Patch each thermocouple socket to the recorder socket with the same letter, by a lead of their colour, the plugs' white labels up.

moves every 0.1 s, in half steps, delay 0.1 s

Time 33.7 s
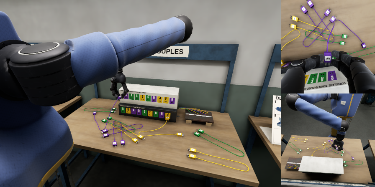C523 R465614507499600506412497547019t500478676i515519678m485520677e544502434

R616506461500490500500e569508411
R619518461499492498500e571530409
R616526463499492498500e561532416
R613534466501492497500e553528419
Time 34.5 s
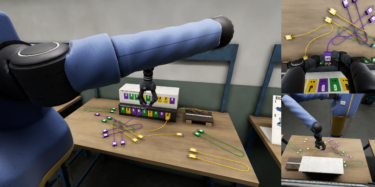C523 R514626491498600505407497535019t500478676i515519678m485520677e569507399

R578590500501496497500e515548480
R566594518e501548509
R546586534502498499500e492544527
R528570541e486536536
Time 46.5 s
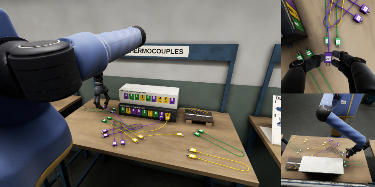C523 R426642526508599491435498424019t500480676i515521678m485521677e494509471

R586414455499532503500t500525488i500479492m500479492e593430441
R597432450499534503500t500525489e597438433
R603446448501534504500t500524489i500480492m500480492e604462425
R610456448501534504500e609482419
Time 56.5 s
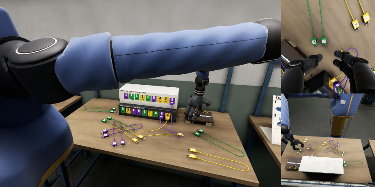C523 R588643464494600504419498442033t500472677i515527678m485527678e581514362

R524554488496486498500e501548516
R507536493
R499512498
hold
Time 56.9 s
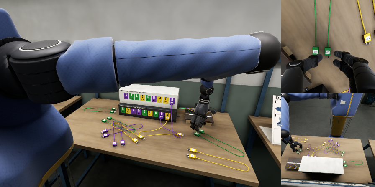C523 R593654461495600501424496435033t500472677i515527678m485527678e581520363

R497496499
hold
hold
R497496499
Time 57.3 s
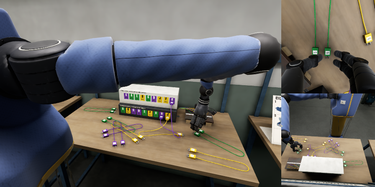C523 R593654462495600501424497435033t500472677i515527678m485527678e581520363

hold
hold
hold
R498510497e499518506
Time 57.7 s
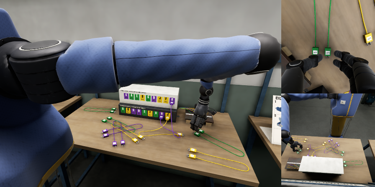C523 R593654462495600501424497435033t500472677i515527678m485527678e581520363

R499526496500498500500e500520510
R498536494e499522513
R496532498
R495532496
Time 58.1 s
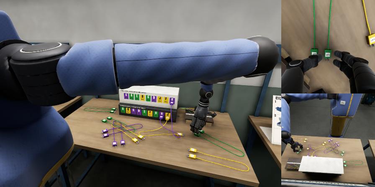C523 R593659461495600501424497435033t500472677i515527678m485527678e581522364

R497520499502498499500t500504500i500495500m500495500
R496512498t500505500i500494500m500494500
R496506498t500505500i500494500m500494500
Rt500505500i500494500m500495500
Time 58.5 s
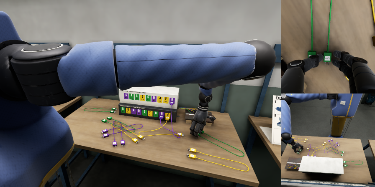C523 R593665461495600501425497434027t500475677i515524678m485523678e581525366

Rt500501500i500499500m500499500
Rt500512496i500491497m500491497
Rt500522490i500483493m500483493
Rt500525489i500481492m500481492
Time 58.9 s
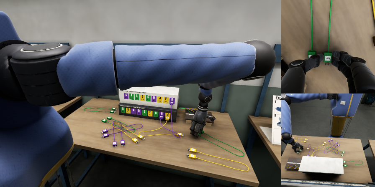C523 R593665461496600502425498434021t500477677i515521678m485521678e581525365

Rt500522490i500482493
Rt500523490i500482493m500481493
hold
R498496497i500481493
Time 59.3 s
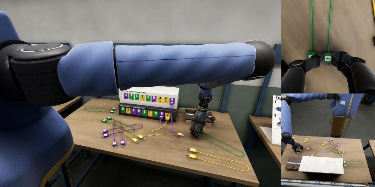C523 R593665461495600502425498434019t500478676i515520678m485520678e581525366

R498486497
R496468498500502500500
R491442497500508500500
R479422490500514500500
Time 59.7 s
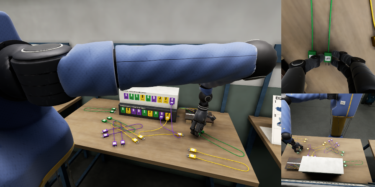C523 R593663461495600502425498434019t500478676i515520678m485520678e581524364

R455410480500520500500e504478461
R429414471500526500500e504478456
R407432465500530500500
R394454459498532501500
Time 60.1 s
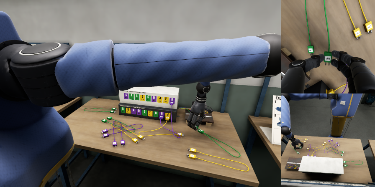C523 R584646458496600503416498445019t500478676i515520678m485520678e582520354

R385474458499532503500i500482493m500482493
R382486463499534503500
R375492477499536503500t500522491e499502503
R376496501499536503500e498492536
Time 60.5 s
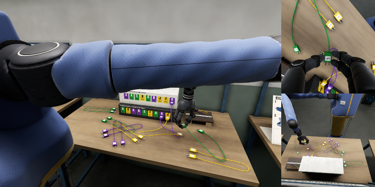C523 R562639450497600505406499467019t500478676i515520678m485520678e583520345

R385498534499536503500e494488572
R395502563499536503500
R415504588499534503500
R434504602501534502500
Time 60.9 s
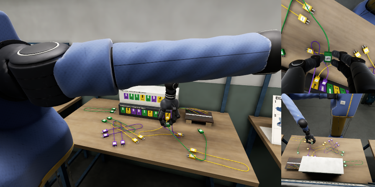C523 R538639456498600505400499493019t500478676i515520678m485519678e582518359

R448510607501532502500e471496620
R455518611503530501500e466502619
R466530609502526499500e464514610
R475542608502524499500e461526605
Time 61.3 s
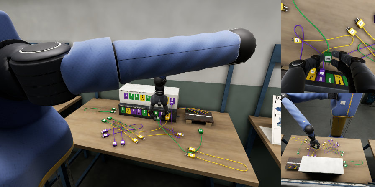C523 R527642478499600505401498516019t500478676i515520678m485519678e576517385

R489550590502516499500e464528586
R501550568
R505540545503502501500
R505526525
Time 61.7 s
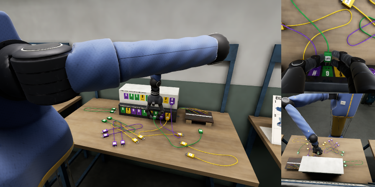C523 R524653498500600505404499528019t500478676i515520678m485519678e568522405

R504510509
hold
hold
hold
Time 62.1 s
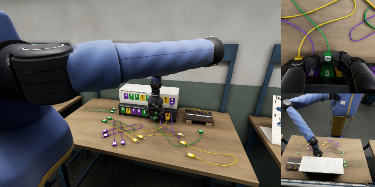C523 R525657501500600506404498528019t500478676i515520678m485519678e566524407

hold
R499498498
hold
R498498497
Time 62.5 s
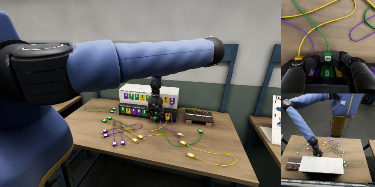C523 R525657501500600506404498528019t500478676i515520678m485519678e566524407

hold
hold
hold
R498496504499500498500
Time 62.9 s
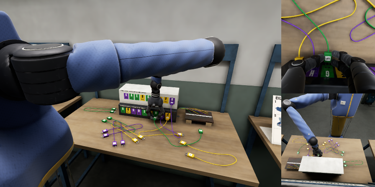C523 R525657501500600506404498528019t500478676i515520678m485519678e566524407

R498494508
R498494511
R501496509
R501498509
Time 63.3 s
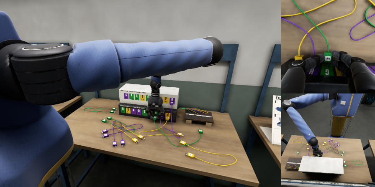C523 R526657503500600506404499528019t500478676i515520678m485519678e565524409

R501498509
R502496510
R502496510t500517493i500487495m500486495
Rt500506498i500495499m500495499
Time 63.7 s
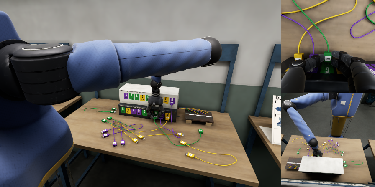C523 R526657505500600505404499528019t500478676i515520678m485520678e565524410

R498498504502500499500t500499500i500501500m500501500
R496498498507496495500t500498500i500502500m500502500
R495502496513490494500t500498500
R494506492522482490500e519502465
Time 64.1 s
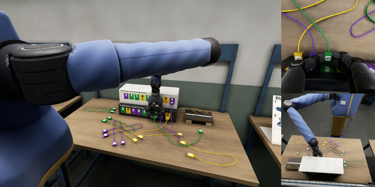C523 R526657505501600507404500527022t500477676i515522678m485521678e565524410

R492508488529476485500
R494508487530474487500t500498501
R496510488526478489500t500497501i500499500m500496500
R497508492517486493500t500508497i500491497m500491497
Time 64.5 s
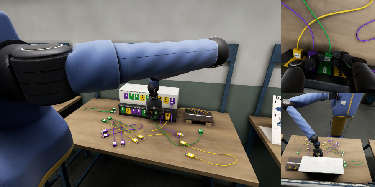C523 R525658504508597525401505513024t500477675i515523678m485522678e569525401

Rt500520492i500482493m500483493
Rt500529486i500476490m500478490
Ri500479492
R499498498t500528487i500480492
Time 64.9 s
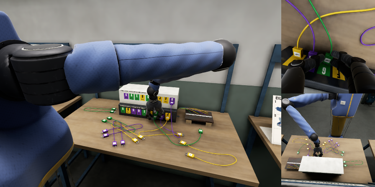C523 R526659504510594532401508507016t500479674i515517676m485517677e571526397

hold
Rm500478491
R499498498
hold
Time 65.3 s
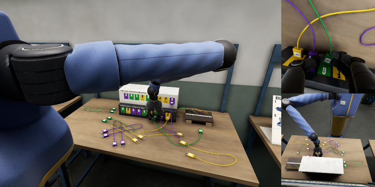C523 R526659504509594532400507507015t500480674i515517676m485518677e572526396

hold
R502494499491492501500
R506490501483484504500
R506490505488486504500
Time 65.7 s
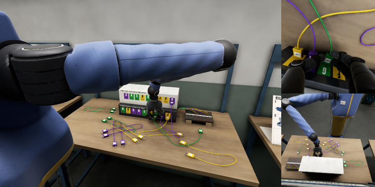C523 R526659504508595530400507504015t500480674i515517676m485518677e571526397

R506494508496492501500
R504496512499496498500
R505496518500496500500
R505496521
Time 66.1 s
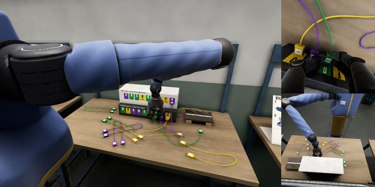C523 R527658504504597525400505496015t500481674i515518677m485519677e570525399

R505496521502500499500
R504496519
hold
hold
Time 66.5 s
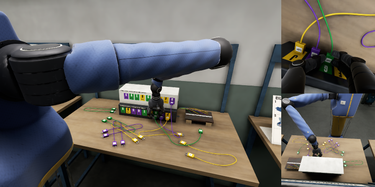C523 R528658505503597524400505495015t500482674i515519677m485520678e570525400

Ri500478491m500475490
R499496506t500522490i500481493m500478491
R498496501t500510497i500491497m500489496
R496496501t500497502i500502501m500501500
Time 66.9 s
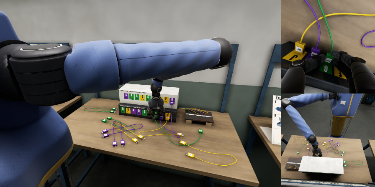C523 R527658505503597524400505495015t500482674i515519677m485520678e570525400

Rt500493502i500505501m500504500
R497490502t500492502i500506501m500505500
R497482502t500490502i500508501m500506500e501492497
R496476498502498499500t500488502i500508501e503490493
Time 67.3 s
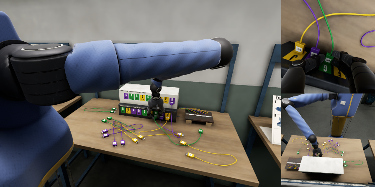C523 R527657505504597525400505495021t500479675i515522677m485523678e570524400

R496470491500492500500t500489502i500506501e505484487
R495458482498474501500i500501500
R494448477497452499500t500494501i500498500
R493438473497438499500t500502500
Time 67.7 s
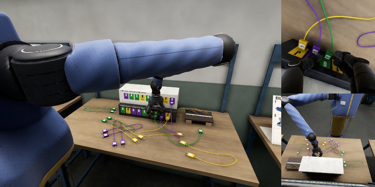C523 R526652504501597525401505486039t500467677i515529678m485527678e571520397

R491434472494430499500t500505499e510462469
R488432469494424499500e506460477
R487434470494418499500e501458484
R483436465495412496500e497458492
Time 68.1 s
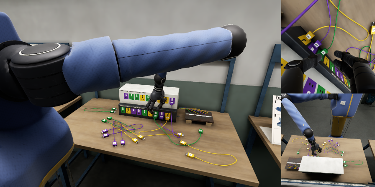C523 R525639498491598520419505441035t500470677i515527678m485527678e574513389

R477442460495410496500t500501500e492460503
R471450454494406495500e491460508
R465460449495404493500e485458517
R460474445495402493500e486468522
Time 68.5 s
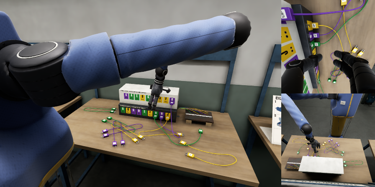C523 R521627490484598509472504404033t500471677i515527678m485527678e573504388

R457484442495400493500e492496520
R456500443497400492500e489500527
R453512443500398493500e486492529
R452518448500402493500e484484533
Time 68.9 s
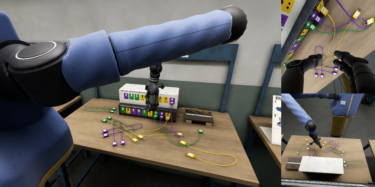C523 R513625478487599496543502410033t500472677i515527678m485527678e571500391

R452524448501404494500e482490534
R452528448501404494500e486496532
R455530449504406495500e488498525
R455534449505410497500e490500521
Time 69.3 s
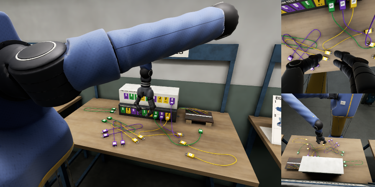C523 R504629467496600491591500459033t500472677i515527678m485527678e567497398

R459534451503416498500e494514519
R460538452503420498500e509546506
R459542455504426499500e513556501
R464548459504434499500e509544503
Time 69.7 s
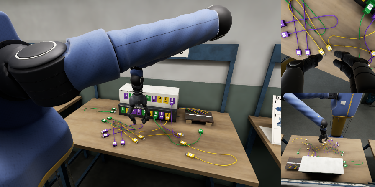C523 R495637457503600494598498522033t500472677i515527678m485527678e566500403

R469550466503440501500
R475550474503458501500e507552503
R484546484501480502500e515564490
R493534490501494502500e513552486
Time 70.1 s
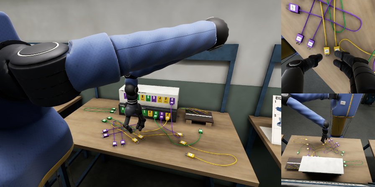C523 R489648450505600498580497560033t500472677i515527678m485527678e566509406

R497522495
R497508499
hold
hold
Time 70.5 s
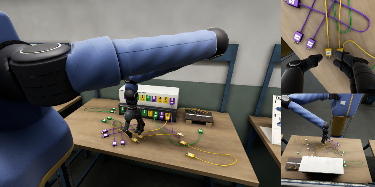C523 R489654449504600499578498562033t500472677i515527678m485527678e567516405

hold
hold
R490500510
R480504521
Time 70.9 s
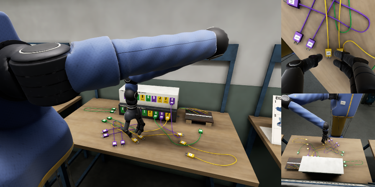C523 R488654449504600499579498562033t500472677i515527678m485527678e567516405

R473510528
R473516528
R477524523
R484530516
